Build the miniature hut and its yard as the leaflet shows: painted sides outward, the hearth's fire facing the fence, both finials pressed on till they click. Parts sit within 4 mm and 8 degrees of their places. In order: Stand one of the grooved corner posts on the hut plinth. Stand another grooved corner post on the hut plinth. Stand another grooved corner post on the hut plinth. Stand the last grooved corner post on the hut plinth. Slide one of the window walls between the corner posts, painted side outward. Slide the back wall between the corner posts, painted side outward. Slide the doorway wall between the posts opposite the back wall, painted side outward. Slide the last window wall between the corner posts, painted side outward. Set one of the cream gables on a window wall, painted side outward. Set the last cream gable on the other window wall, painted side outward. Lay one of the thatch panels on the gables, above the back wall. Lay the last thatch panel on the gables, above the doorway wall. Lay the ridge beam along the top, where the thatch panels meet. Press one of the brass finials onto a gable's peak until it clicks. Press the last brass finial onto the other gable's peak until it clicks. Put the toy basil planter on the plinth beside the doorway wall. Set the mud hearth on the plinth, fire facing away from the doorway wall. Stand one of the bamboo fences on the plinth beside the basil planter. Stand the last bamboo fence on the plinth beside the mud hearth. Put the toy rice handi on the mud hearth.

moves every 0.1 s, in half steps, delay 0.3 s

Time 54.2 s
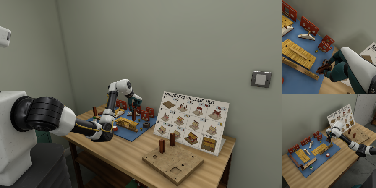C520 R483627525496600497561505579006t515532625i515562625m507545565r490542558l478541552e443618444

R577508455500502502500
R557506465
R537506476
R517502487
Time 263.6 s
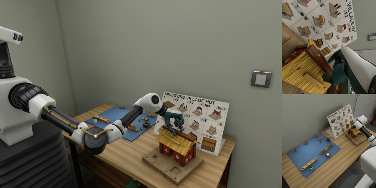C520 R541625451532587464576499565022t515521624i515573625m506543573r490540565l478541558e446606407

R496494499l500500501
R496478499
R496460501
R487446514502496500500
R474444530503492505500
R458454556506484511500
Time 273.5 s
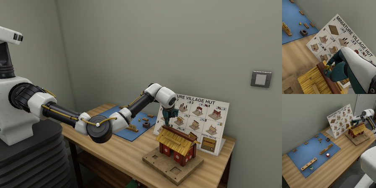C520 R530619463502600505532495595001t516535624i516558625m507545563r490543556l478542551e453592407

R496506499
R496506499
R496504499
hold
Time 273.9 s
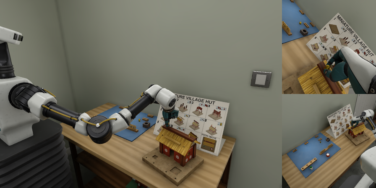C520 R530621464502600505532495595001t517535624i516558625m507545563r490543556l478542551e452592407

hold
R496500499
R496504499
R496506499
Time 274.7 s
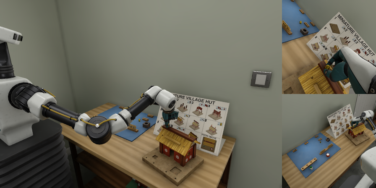C520 R530622463502600505532494595001t516536623i516558625m507545563r490543556l478542551e452593407

R498498502
Rt500512496i502487495
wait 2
R496494499t500506498i501493498
R496492499t501500500i500500501
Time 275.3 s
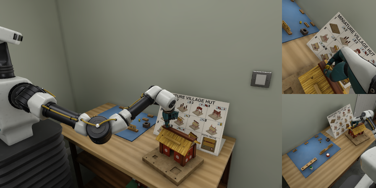C520 R530622463502600505532495595001t517535623i516558625m507545563r490543556l478542551e452593407

Rt500498500i500502500
Rt500496500i499504500
Rt499492500i499509499m500500502r500499502l500499501
Rt499491500i499509499m500497504r500500504l501497503
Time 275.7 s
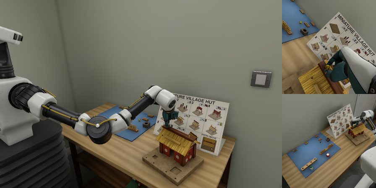C520 R530622463501600505532495595002t516534624i516559626m507545563r490543556l478542551e452593407

Rt499495501i500506500m500499507r500499503l500499504
Ri500502500m500500504r500498506l500499503
Rm500500503l500499506
R496486499i500499500m500500502r500500504
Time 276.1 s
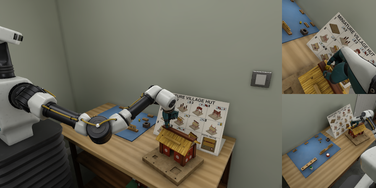C520 R530621464502600505532495595013t516527624i515567625m507544565r490542558l478541552e452593407

R496470499r500500502
R493458503502502500500m500500502r500500502
R492452509502504500500m500500502
R483460526502512502500m500500502
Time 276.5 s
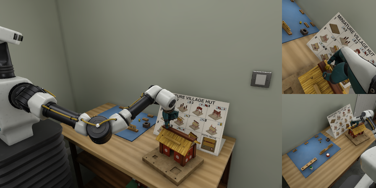C520 R530621463501600505532495595016t515525625i515569625m507543570r490541564l478539558e452593407

R473474550504522503500m500500502r500500501
R460494576505532505500
R454506591505538505500m499501502
R452516599507540505500
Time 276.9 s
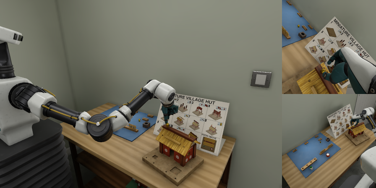C520 R529613466501600506535494593015t515525625i515569625m507543572r490540565l478539559e453591408

R452522599507542505500
R450526599507542507500
R452526599507542505500
R453530597505542505500
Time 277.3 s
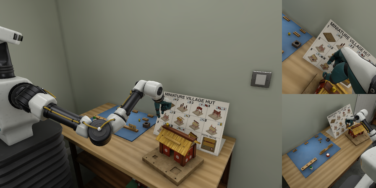C520 R521614483500600509557492582016t515525625i515569625m506543574r490540566l478539559e450600413

R451532597505542505500
R451534595505542505500
R453538593505540505500
R453540593505540505500
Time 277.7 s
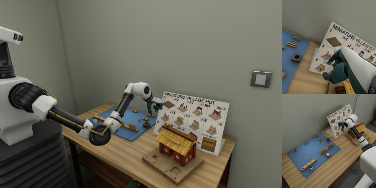C520 R512620503499599515578492562016t515525625i515569625m506543574r490540566l478539559e443615434

R453542593505540505500
R453544593505540505500
R456544592505540505500
R456548590505538505500
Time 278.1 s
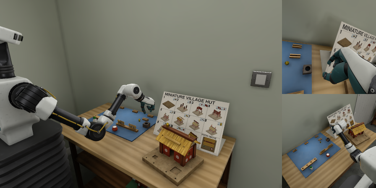C520 R503628522499598519593494537016t515525625i515569625m506543574r490540566l478539559e429623458

R456550588506536503500
R458554580506534503500
R466552565504528503500
R476548545504520503500
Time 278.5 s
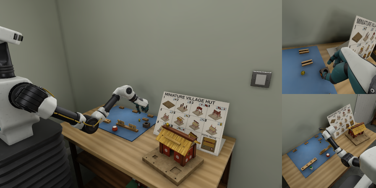C520 R495637541500597523599497510016t515525625i515569625m506543574r490540566l478539559e415622476

R486540522502512500500
R493526507
R496510501
hold
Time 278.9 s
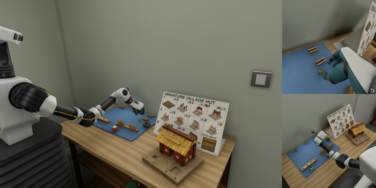C520 R488649554503597525600500491016t515525625i515569625m506543574r490540566l478539559e409617485

hold
R498514500
R500532498502500502500
R500542498
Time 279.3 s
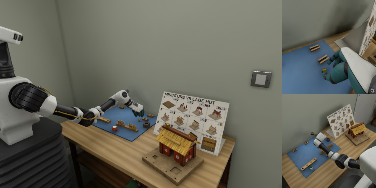C520 R488652555504597526599499488016t515525625i515569625m506543574r490540566l478539559e408617486

R498532498
R496518499
hold
R498496500
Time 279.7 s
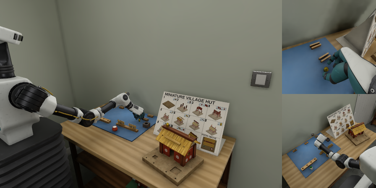C520 R488659556502597526599501488016t515525625i515569625m506543574r490540566l478539559e409617485

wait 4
R498494498
hold
hold
R498498500
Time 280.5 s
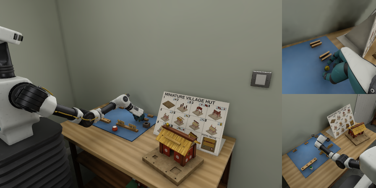C520 R488661555503596526599501488016t515525625i515569625m506543574r490540566l478539559e409617485

hold
hold
Rt500506500i500496500
hold
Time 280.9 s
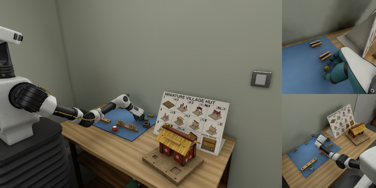C520 R488661555502596526599501488016t515525625i515569625m506543574r490540566l478539559e409618485

Rt500506500i500495500
Rt500505500i500495500
Rt500505500i500495500
Rt499505500i500495500
Rt500502499i500499499
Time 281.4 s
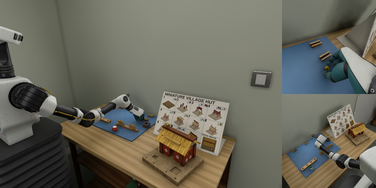C520 R488661555503596526599501488009t515531625i515565625m506543574r490540566l478539559e409617485

Rt501507498i501494498m500500499r500500499
Rt501512496i502489496m500500497r500500497l501501498
Rt501515495i502486496
Rm500500497r500500497l501501497
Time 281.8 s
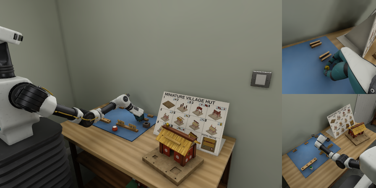C520 R488661555503596526599501488004t515534625i515562626m506544574r490540566l478539559e409617485

Rm500500497r500500497
Ri502486495m500500497l500500498
Rm500500497r500500497l500500498
Rm500500497l500500498
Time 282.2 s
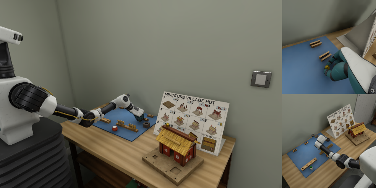C520 R488661555503596526599501488002t515536624i516561625m506544572r490541563l479540557e409617485

R498492500t502513495m500500497r500500497l500501498
R499478496
R502462490m500500497r499501497l500501498
R511452470500504500500
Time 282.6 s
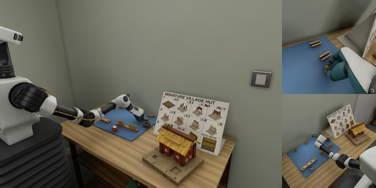C520 R488661555503596526599501488002t515536624i516560625m506544568r491540560l479540554e409617485

R523446451498508500500
R537444429498512500500i502487496m500501498r500501499l500501499
R543444418500514500500
R546444409500516500500
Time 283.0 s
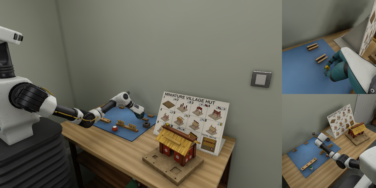C520 R490654552503596526599501486002t515535624i516560625m506544565r490541557l478541552e409618484

R544446408500516500500
R546450409500516500500
R548452409498516500500
R549454407498518500500
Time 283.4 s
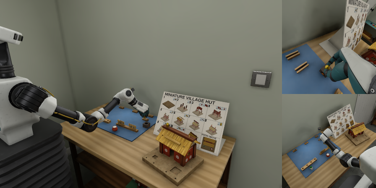C520 R499643535506596526597500477002t515536624i515560625m506545563r490542556l478542551e415621477

R547456407498518500500
R547456405500516500500
R547456405500516500500
R547458405500518500500
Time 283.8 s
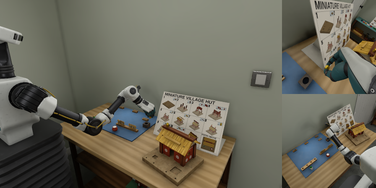C520 R509635517509597525594500466002t515536624i515560625m506545563r490542556l478542551e423622468

R549460405500518500500
R549460405500518500500
R549462405498516500500
R547462405498516500500
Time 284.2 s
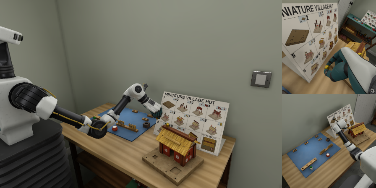C520 R519627498511596524589500455002t515536624i515560625m506545563r490542556l478542551e433620457

R547464403500518500500
R549464403500518500500
R549466403500518500500
R549468403498518500500
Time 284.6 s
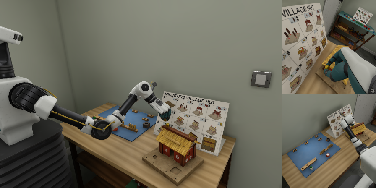C520 R530621479514597522583500445002t515536624i515560625m506545563r490542556l478542551e442614444

R549470403498518498500
R549474403500518498500
R547480405500516500500
R541488414500514500500
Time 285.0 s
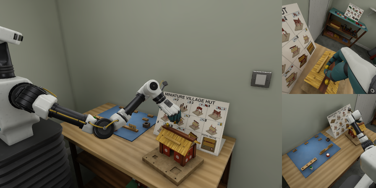C520 R540615459516597520576501435002t515536624i515560625m506545563r490542556l478542551e448607434

R532498431498512500500
R520510455498508498500
R508516477500504498500
R499512492500502498500
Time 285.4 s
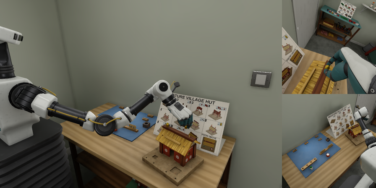C520 R550613441518597518569501427002t515536624i515560625m506545563r490542556l478542551e453599427

hold
hold
R496496501
Rt501512497i502486495r500501500
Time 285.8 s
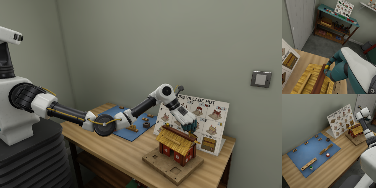C520 R553616437519597517566500425002t515536624i515560625m506545563r490542556l478542551e453598425

hold
hold
hold
R494496501
hold
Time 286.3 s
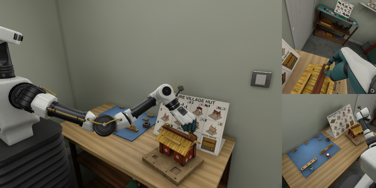C520 R553616437519597517566500425003t515535624i516560625m506545563r490543556l478542551e453598425

hold
hold
R496502497
R496508497498500498500
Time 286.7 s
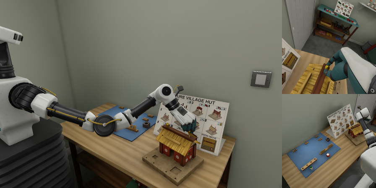C520 R552616437519597517566500425003t515535624i516560625m506545563r490543556l478542551e453598425

R496510499
R496506499498500498500
R496502499
hold
hold
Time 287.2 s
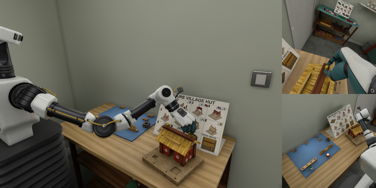C520 R552618437520597516566499425003t515535624i516560625m506545563r490543556l478542551e452600425

hold
R494496501t502513495
hold
R496500501
R496502499
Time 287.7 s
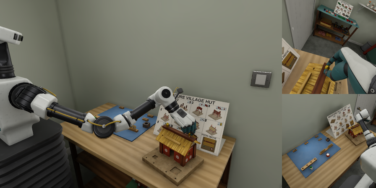C520 R552619437520597516566499425003t515535624i516560625m506545563r490543556l478542551e452600424

R496506499
R496506499
R496506499
R496506499
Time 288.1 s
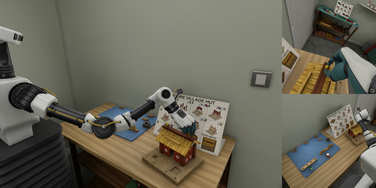C520 R552620437520597516566499425002t516535624i516560625m506545563r490543556l478542551e452600424

hold
R496500499
R496496499
hold
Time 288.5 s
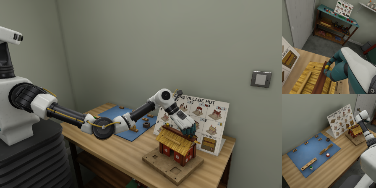C520 R552621437520597516566498425002t516536624i516560625m506545563r490543556l478542551e452601424

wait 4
R496494499t500507498i501492498
Rt500501500i500499500
Rt500498500i500502500
R496494499t500496500i500504500
Rt500492500i500507500m500500502r500499502l500499501
Rt500492500i500507500m500498504l500498503
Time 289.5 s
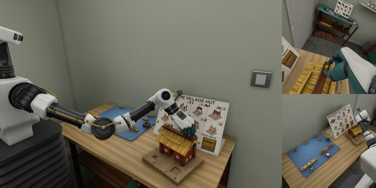C520 R552621437520597516566498425003t516535624i515560625m506545563r490543556l478542551e452601424

Rt500495500i500504500m500499508r500498506l501498506
Rm500499504r500499504l500499504
Rm500500502l500500502
R496486499t499497500i499503500m500500502r500500502l500500502
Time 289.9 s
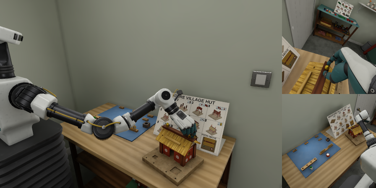C520 R552621437520597516566499425014t515527624i516567625m506545565r490542558l478541552e452601424

R496470499m500501503
R493452503500498500500t500497500m500501503r500500502
R488444510500496500500m500500502r500500502l501500501
R473448528500488500500m500500502r500500502l501500501
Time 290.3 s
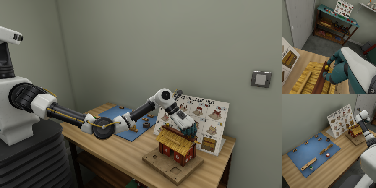C520 R552621437520597516566499425016t515525624i516569625m506544569r490541562l478540557e452601424

R455460551500478500500r500500502
R437476570500470500500m500500502l500499501
R429488581500466500500
R424500586500462500500
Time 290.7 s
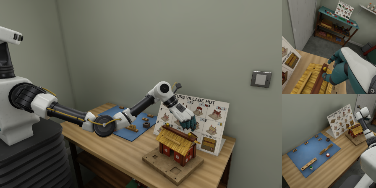C520 R550611439520597517569499428020t515523624i515572625m506544573r490541565l479540559e453599424

R424508588500462502500
R426512589502462502500
R425514591502462502500
R426516589500462502500
